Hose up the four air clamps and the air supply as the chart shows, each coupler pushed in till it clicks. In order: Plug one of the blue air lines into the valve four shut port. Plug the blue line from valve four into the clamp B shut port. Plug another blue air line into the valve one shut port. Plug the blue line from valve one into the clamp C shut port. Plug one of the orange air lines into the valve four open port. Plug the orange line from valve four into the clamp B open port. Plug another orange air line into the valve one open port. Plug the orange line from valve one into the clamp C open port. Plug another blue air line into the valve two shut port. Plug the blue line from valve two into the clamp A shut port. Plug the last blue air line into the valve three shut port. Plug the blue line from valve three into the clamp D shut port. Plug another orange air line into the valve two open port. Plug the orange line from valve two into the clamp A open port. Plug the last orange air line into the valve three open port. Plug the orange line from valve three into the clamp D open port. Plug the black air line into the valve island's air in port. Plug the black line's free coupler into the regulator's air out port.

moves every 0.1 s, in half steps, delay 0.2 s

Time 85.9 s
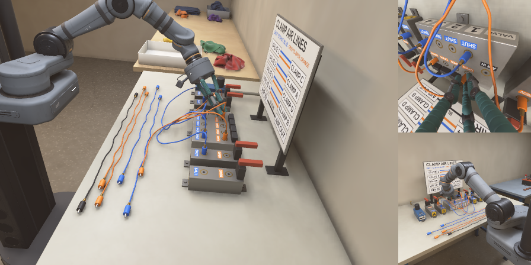C533 R531616463553571454447570547017e439538494

R500512500
hold
hold
R500508500509500510500
R498508498515500519500
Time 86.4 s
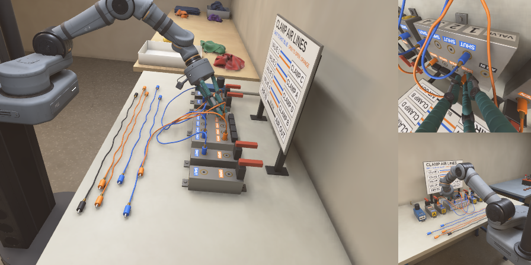C533 R531617463554570454448571547017e439538494

R498508498518500523500
R496508497517500521500
R496510497517500521500
R494514499515502521500
R494520499510502514500
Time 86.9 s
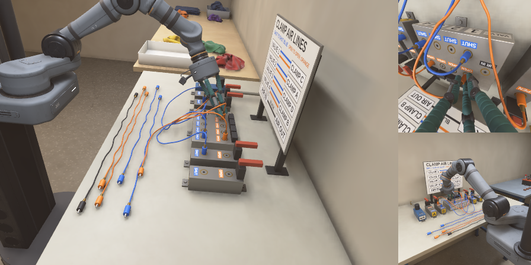C533 R531616463543583465438555555017e446532487

R492526501
R492530501
R494526499
R494526499
hold
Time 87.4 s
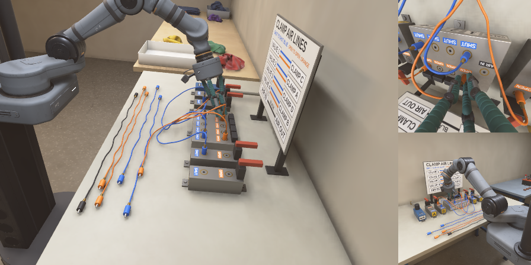C533 R531617463538587469435549558017e448532485

hold
R496510499503500507505
R496498499
R496496499
hold
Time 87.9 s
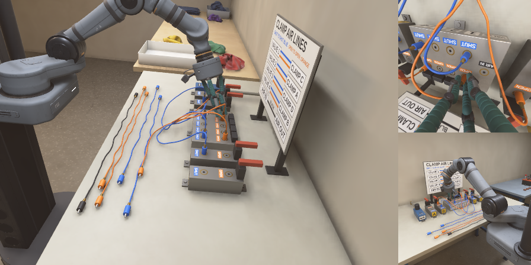C533 R531617463537588470434547558018e449532484

R496496499
hold
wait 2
R496496499500502500510
R496498499
hold
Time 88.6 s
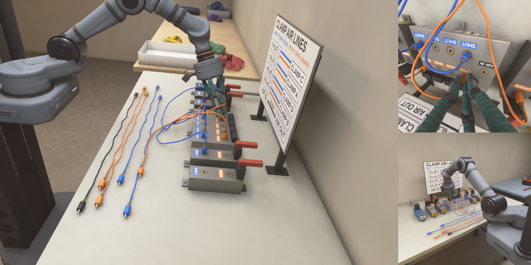C533 R531617463536589471434546559019e449532484

R500500500
R502496500
R500488500
R495470503
R488448508498500502500
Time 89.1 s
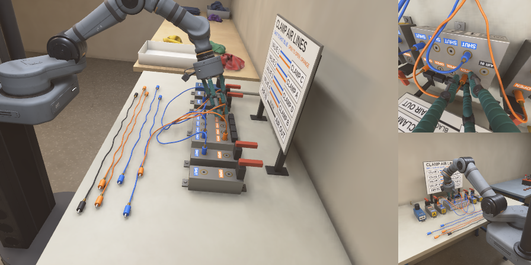C533 R531616463536589470434547559028e449531484

R478424509493500507500
R466408498486500512500
R444420470483502515500
R420440442483502517500
R408466422483502517500
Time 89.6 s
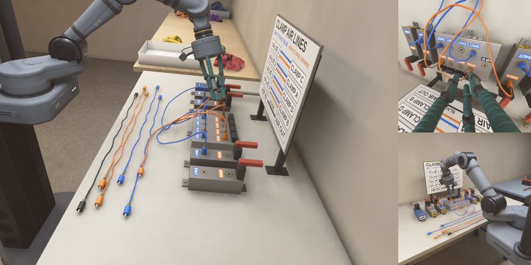C533 R522596463530588463431546555028e442523485

R403486411481502517500
R404502409481502519500
R406510407481502519500e460484487
R408518408481502519500e463488488
R408524410481502517500e472492485
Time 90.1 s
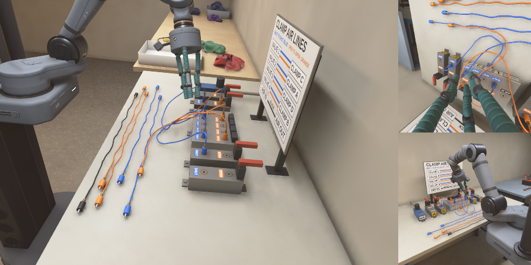C533 R497593440516585449424544548028e428514481

R413536411481502517500e482498485
R419550416483502519500
R434570432483502517500
R452588447483502515500
R474588459486500514500
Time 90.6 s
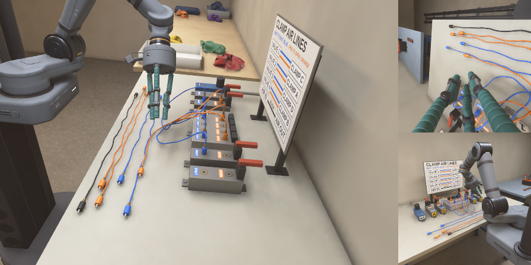C533 R475604417503577436418539543028e425514476

R492574464490500511500
R501556470495500507500
R508538477497500504500
R508518487
R503506494
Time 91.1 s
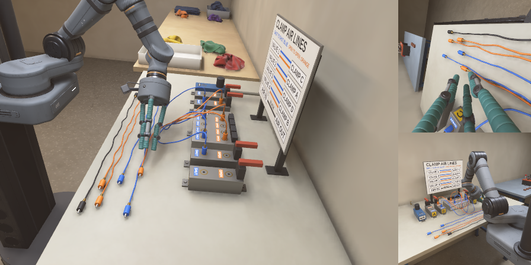C533 R472622408496571430415535540028e438525471

R500502500
hold
hold
hold
R499500482500498500485
R500502464
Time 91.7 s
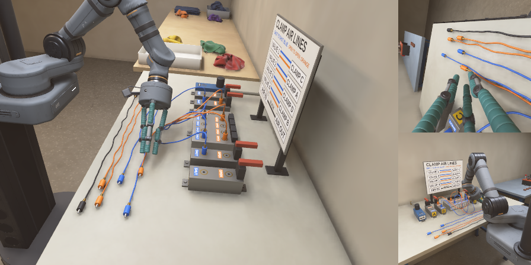C533 R473623407496571430415535540028e439526471

R501502443500496500500
R503504432500492500500
R502506427500492498500
R503512434500494498500
R503524456500494500500e503526472
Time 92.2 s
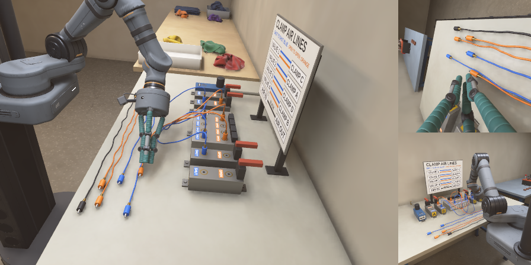C533 R473624392500571429413535536013e439526461

R501534480e502528486
R500530498
R500522502
R498510500
R492504501500500498513
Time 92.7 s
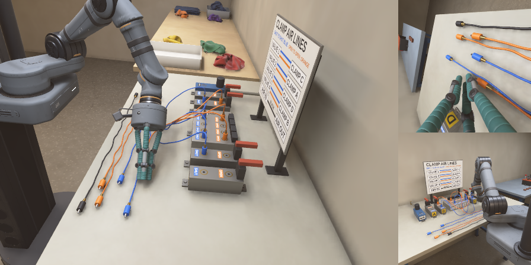C533 R473631386501571429412535533013e440532456

R486498500
R482496501500500500515
R483498503
R488500512
R493502527
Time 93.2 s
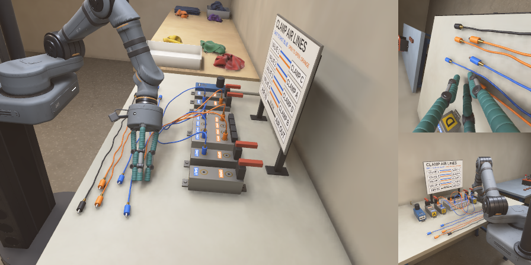C533 R470630386502570429413536533028e438531457

R497502544
R497502552
R498502550
R499504528
R499504508502500500472
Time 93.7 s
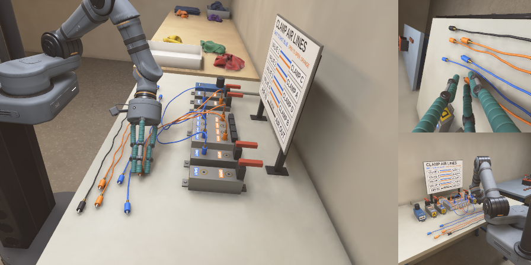C533 R469630396502570428413536533028e437530463

R500506500
hold
R502504498
hold
hold
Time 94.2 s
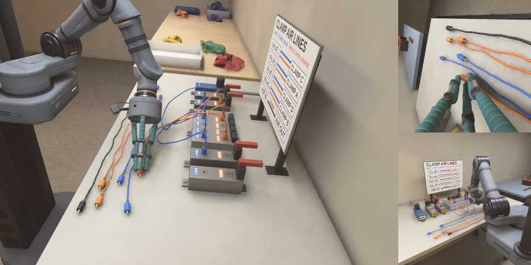C533 R468631397502570429413536533018e437531464

hold
hold
R506480501502500500500
R507458505506502499500
R507440507513508494500
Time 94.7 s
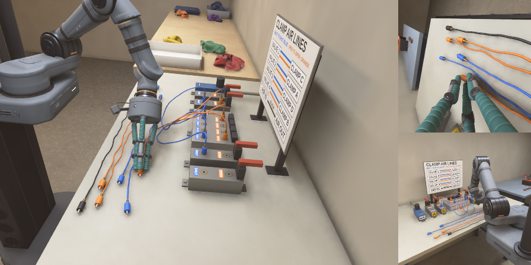C533 R469629397502571429413536533017e436529464

R507430507520512491500
R509414506531516487500
R513402506539520482500
R523392510546524479500
R537394512548524480500
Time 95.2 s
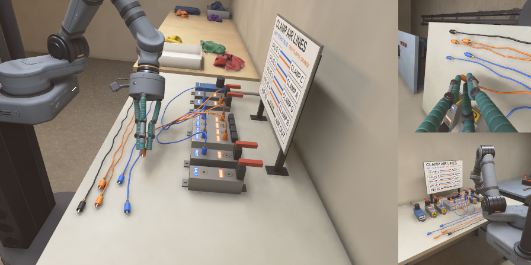C533 R471608400503584446422535551017e426512463

R562406516550522478500
R586422516553524476500
R603448513553524476500
R616470509551524476500
R623490506551524476500
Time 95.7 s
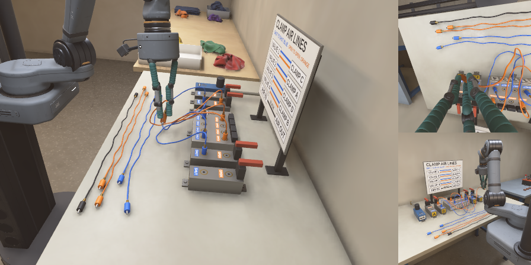C533 R489585405514598487442519579017e430510447

R625504507551524474500e570556408
R623516504549524474500
R619528506549526474500
R592552505547524475500
R562576502545524475500
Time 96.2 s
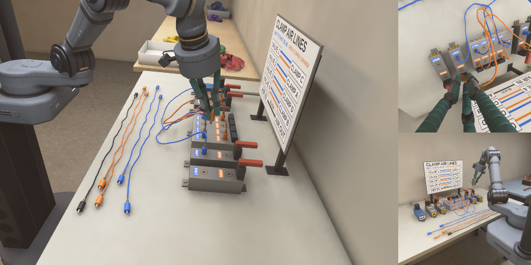C533 R522587406535590526462489592017e449526423

R532580501538522478500
R510574500527516484500
R500560500515510492500
R498544502509506497500
R498528502
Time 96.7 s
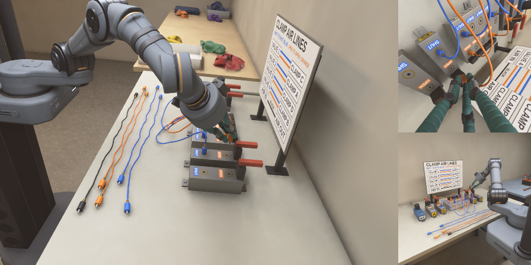C533 R530606406554572544472466590017e451537414

R498516500
R500506500
R500504500
hold
hold
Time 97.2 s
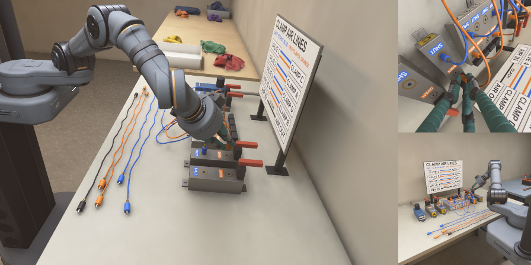C533 R530611406555571544473465590017e451539414

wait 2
R500506498504500503500
R499514496509500506500
R499518496511500506500
R501516496509500506500
R502512498
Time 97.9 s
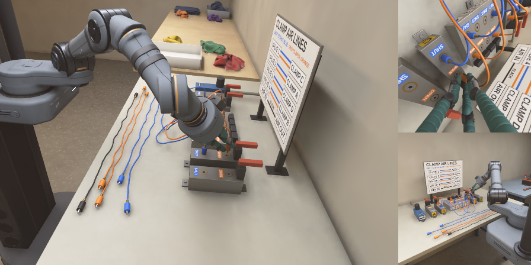C533 R530613406552571548475459588017e452542411

R500510500502500500500
R500510500
R500510500
hold
R500508500
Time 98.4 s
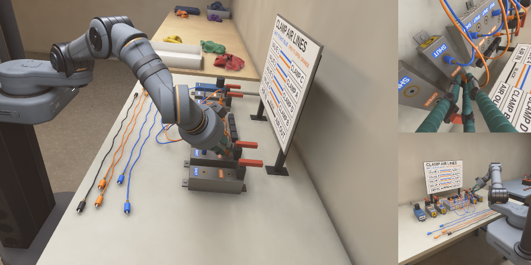C533 R530615406552570550475457587017e454544409

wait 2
R500506500488498514500
R500506500477496527500
R500508500475496530500
R496512497477498527500
R497518495485498518500
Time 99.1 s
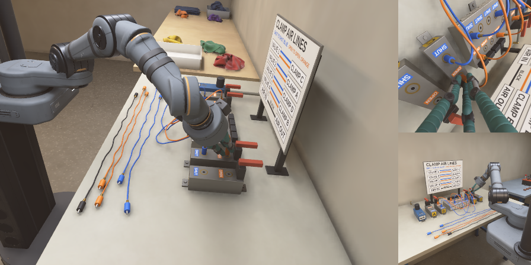C533 R531615406542580543478463590017e457542412

R497522495492500509500
R497526495
R498524498
hold
hold
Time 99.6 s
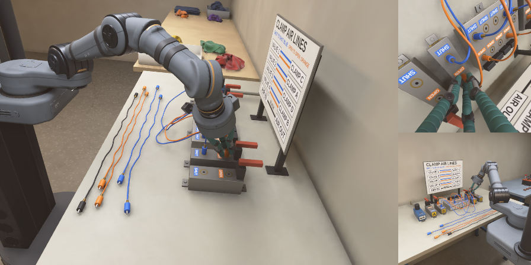C533 R530616406534586537481468593017e459543414

R498508498497500506504
R498498498
R498494498
R498494500500500500500
hold
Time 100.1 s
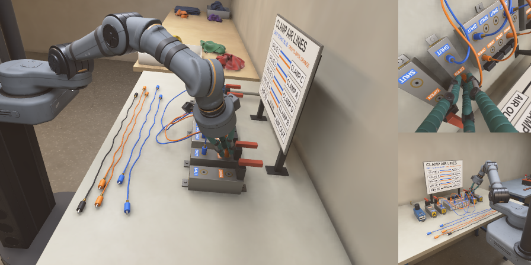C533 R531616406532588536482469593017e460542414

hold
hold
hold
R498496498500500500510
R498498498
hold
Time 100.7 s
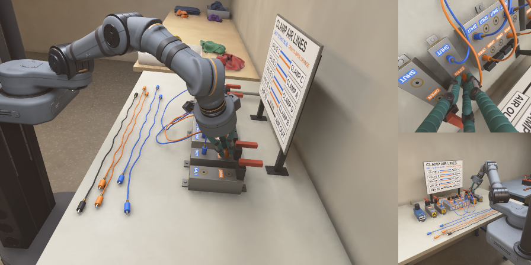C533 R530616406532588536482469593017e460542414

R500500500
R500498500
R500490500
R497472495500498500500
R491454490496496501500
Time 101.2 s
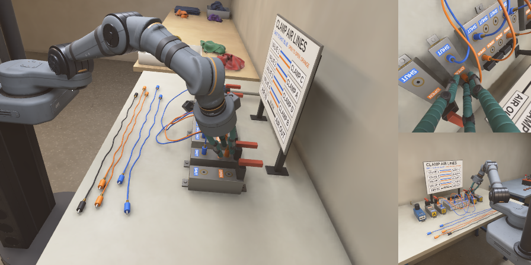C533 R530615406532588536482469593027e459542414

R488444488487490504500
R484438487481484505500
R471434479472478508500
R450434469466472509500
R427450464462468512500
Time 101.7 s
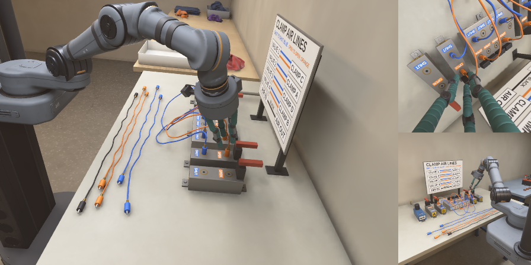C533 R527601403527592528474479594028e457535415

R407470460459468513500
R399486459457466513500e442438565
R395498458457466513500
R395508460457466515500
R393514458455466515500
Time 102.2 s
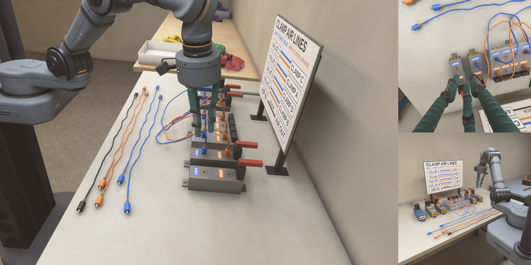C533 R505591392514599498448509585028e443518429

R393520458455466515500
R397528461455466515500
R405542462455466515500
R414554466457468513500
R443560478466472511500
